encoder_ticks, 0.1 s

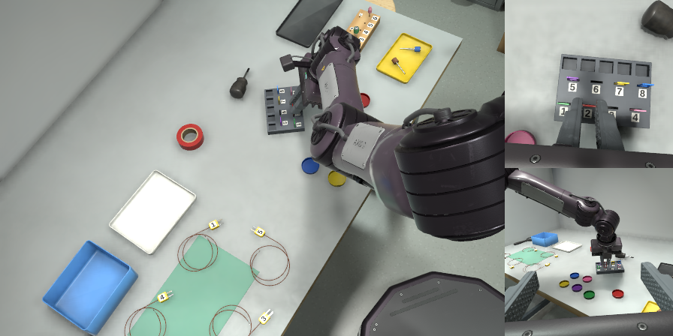R joints 9 68 -55 93 -5 55 -145, 406 -188 261, 28 96 -7, 96 -28 1, 110. L joints 37 6 -44 36 -9 -70 -63, 582 219 51, 12 44 -89, 97 -26 0, 13. Torso joints 945. Camera -99 430 1125, 47 -6 -88, -32 -94 -11
2153,2819,1423,3102,1986,2673,403,110,2465,2117,1542,2462,1941,1251,1337,13,945

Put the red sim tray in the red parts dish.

2153,2818,1423,3101,1986,2674,403,110,2437,2133,1597,2551,1913,1202,1345,10,945
